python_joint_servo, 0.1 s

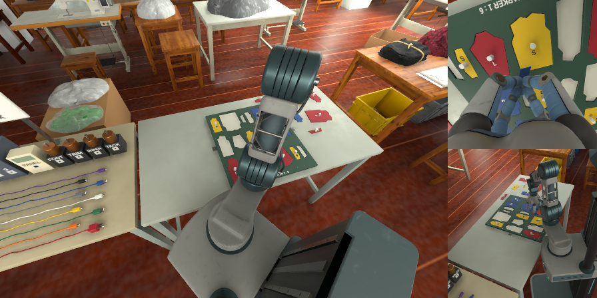R joints 79 -7 5 136 0 40 -71, 174 -417 70, 0 0 -100, 100 -2 0, 5, tips 0 -11 157, 12 0 157, 0 13 158, -12 0 157. Torso joints 580. Base. Head -48 54. Camera -11 108 722, 39 -44 -81, -74 -67 0
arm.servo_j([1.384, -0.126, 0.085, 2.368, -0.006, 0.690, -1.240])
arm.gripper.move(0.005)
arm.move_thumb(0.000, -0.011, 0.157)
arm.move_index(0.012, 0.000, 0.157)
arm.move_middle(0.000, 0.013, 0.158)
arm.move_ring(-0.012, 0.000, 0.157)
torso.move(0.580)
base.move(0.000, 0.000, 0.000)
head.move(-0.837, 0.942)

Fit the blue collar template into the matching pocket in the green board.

arm.servo_j([1.515, -0.139, 0.172, 2.254, 0.004, 0.714, -1.527])
arm.gripper.move(0.000)
arm.move_thumb(0.000, 0.008, 0.144)
arm.move_index(-0.018, 0.001, 0.135)
arm.move_middle(0.000, -0.019, 0.134)
arm.move_ring(0.018, 0.001, 0.135)
base.move(0.000, 0.000, -0.001)
